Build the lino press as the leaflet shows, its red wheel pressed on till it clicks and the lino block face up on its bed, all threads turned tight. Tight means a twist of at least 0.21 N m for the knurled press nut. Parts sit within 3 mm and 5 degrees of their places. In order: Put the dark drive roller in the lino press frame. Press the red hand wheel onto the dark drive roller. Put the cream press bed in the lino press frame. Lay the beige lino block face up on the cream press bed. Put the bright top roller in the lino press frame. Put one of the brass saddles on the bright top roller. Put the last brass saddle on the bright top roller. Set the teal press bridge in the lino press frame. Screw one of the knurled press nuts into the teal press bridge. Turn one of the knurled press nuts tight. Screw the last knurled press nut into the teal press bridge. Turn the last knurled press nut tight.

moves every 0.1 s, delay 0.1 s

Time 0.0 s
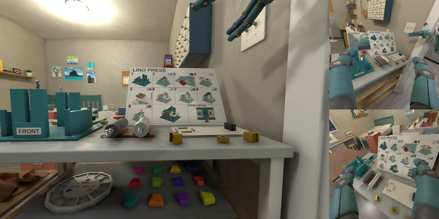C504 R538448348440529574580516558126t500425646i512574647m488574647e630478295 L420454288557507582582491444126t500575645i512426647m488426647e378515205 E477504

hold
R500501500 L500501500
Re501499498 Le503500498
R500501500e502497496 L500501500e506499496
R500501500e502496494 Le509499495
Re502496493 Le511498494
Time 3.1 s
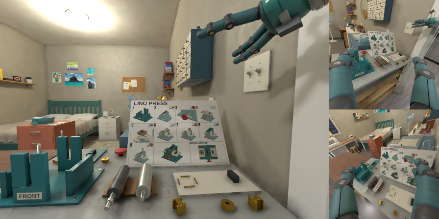C504 R540467342439527575579515559126t500425646i512574647m488574647e632495282 L422497284557507582582491444126t500575645i512426647m488426647e409543185 E477504

R499496501499500500500e500492498 L500498500e504494498
R499501502e499497500
R500500501499500500500e499499501
hold
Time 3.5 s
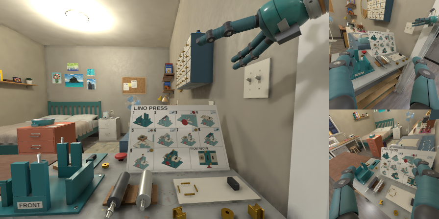C504 R539469343439528574579516559126t500425646i512574647m488574647e632497282 L422501284557507582582490444126t500575645i512426647m488426647e411546185 E477504

R500497499
hold
hold
B501502497
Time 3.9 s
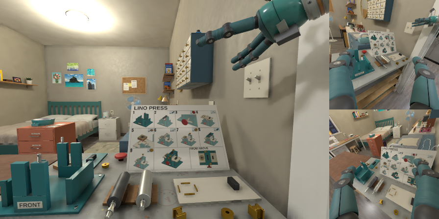C504 R539469343439529574579516559126t500425646i512574647m488574647e632497282 L422500284557508582582490444126t500575645i512426647m488426647e411546185 E477504

B503507491
B506513484
R498499500 L498500500 B509520477
B512525470
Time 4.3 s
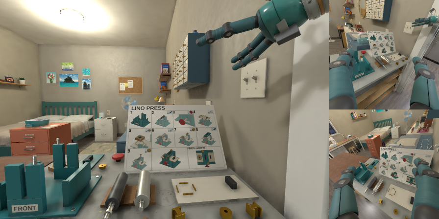C504 R539469343439529574579516559126t500425646i512574647m488574647e632497283 L422500284557508582582491444126t500575645i512426647m488426647e411546184 E477504

B514529464
B515532460
B516534458
B516534458
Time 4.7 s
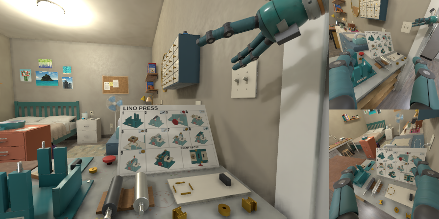C504 R540469343439529574579516559126t500425646i512574647m488574647e633497284 L422500284557508582582491444126t500575645i512426647m488426647e413546183 E477504

B516534458
B516532460
B514529464
B512525469
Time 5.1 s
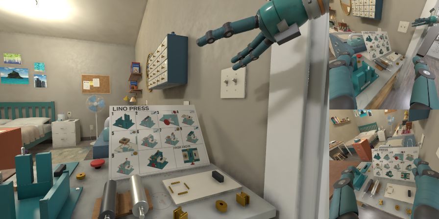C504 R539469343439529574579516559126t500425646i512574647m488574647e633497283 L422500284557508582582490444126t500575645i512426647m488426647e413546183 E477504

B510520475
B507514482
B504508489
hold
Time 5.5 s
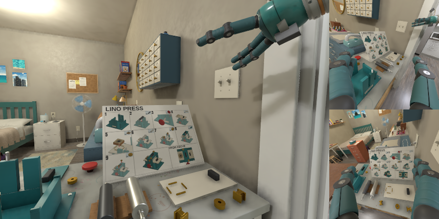C504 R539469343440529574579516559126t500425646i512574647m488574647e632497282 L422500284557508582582490444126t500575645i512426647m488426647e411545184 E477504

hold
hold
hold
hold
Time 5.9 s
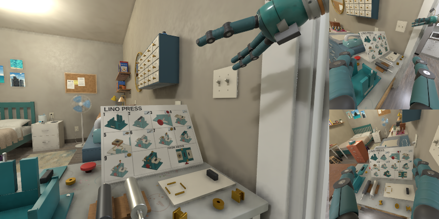C504 R539469343439529574579516559126t500425646i512574647m488574647e632497282 L422500284557508582582491444126t500575645i512426647m488426647e410546185 E477504

E505502
E526510
E559522
E592534
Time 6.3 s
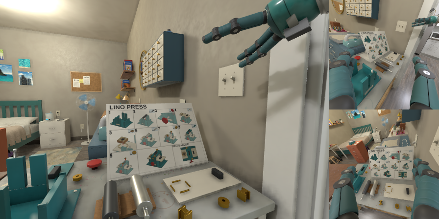C506 R550469339447529580585516551126t500425646i512574647m488574647e636497270 L427500291564508576577491436126t500575645i512426647m488426647e406545194 E482506

E613541
E617543
E601537
E569525
